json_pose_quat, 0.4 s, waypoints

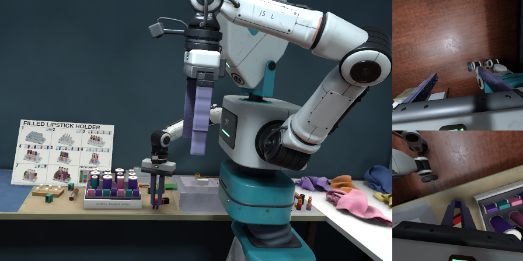R 318 -363 816, -1 0 -100, 92 -39 -1, 17. L 306 398 1241, 0 0 -100, 0 -100 0, 128. Base. Camera 410 1096 1390, -15 -97 -18, -99 14 9
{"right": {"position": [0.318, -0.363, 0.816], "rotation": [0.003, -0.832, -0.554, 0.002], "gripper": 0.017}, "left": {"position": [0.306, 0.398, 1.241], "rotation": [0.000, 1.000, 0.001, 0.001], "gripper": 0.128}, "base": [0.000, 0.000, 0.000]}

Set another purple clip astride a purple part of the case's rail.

{"right": {"position": [0.358, -0.365, 0.886], "rotation": [-0.001, -0.880, -0.474, -0.001], "gripper": 0.000}}
